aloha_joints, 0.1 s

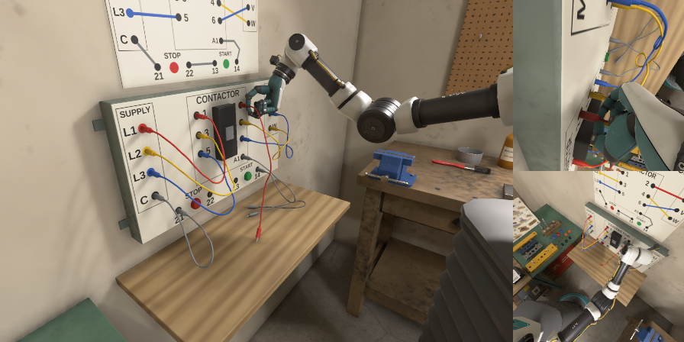R joints 59 31 70 48 -102 140, 650 -396 381, 77 59 -25, -16 -21 -97, 0, tips 16 38 105, 19 55 107, 6 44 64, -10 42 57, -22 41 52. Torso joints 448. Base. Camera 404 425 549, 23 -88 -41, -97 -24 -2
[1.034, 0.542, 1.230, 0.846, -1.776, 2.439, 0.00, 0.016, 0.038, 0.105, 0.019, 0.055, 0.107, 0.006, 0.044, 0.064, -0.010, 0.042, 0.057, -0.022, 0.041, 0.052, 0.448, 0.000, 0.000, 0.000]

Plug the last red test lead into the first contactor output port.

[1.017, 0.554, 1.267, 0.865, -1.783, 2.450, 0.09, 0.017, 0.029, 0.107, 0.017, 0.065, 0.108, 0.006, 0.044, 0.074, -0.010, 0.041, 0.063, -0.022, 0.040, 0.056, 0.448, 0.000, 0.000, 0.000]
